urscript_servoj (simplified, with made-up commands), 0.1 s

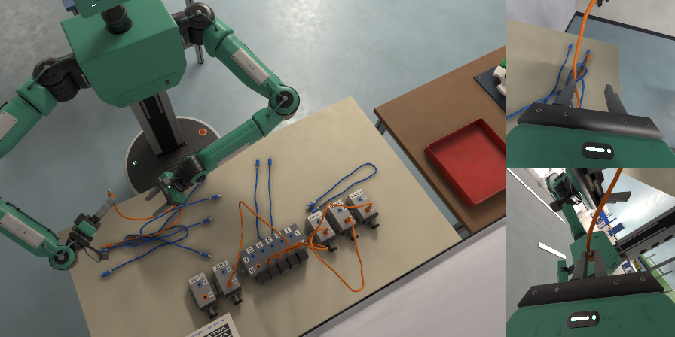R joints 85 64 -104 93 -5 90 6, 473 -265 246, -51 86 -3, -34 -23 -91, 13. L joints 76 22 -98 105 -100 22 -6, 495 -162 124, 3 -85 -52, -100 -4 1, 56. Torso joints 653. Base. Camera 1057 -62 1389, -37 20 -91, 47 88 -1
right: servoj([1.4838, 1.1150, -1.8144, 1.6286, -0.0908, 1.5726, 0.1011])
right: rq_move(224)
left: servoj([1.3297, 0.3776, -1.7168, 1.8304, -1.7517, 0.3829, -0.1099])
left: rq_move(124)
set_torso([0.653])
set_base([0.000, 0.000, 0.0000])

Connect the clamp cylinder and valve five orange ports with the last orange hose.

right: servoj([1.4352, 1.1719, -1.7785, 1.6969, 0.0802, 1.4602, 0.0721])
right: rq_move(255)
left: servoj([1.3168, 0.3338, -1.7187, 1.7891, -1.7474, 0.3646, -0.1221])
set_base([0.000, 0.000, -0.0003])
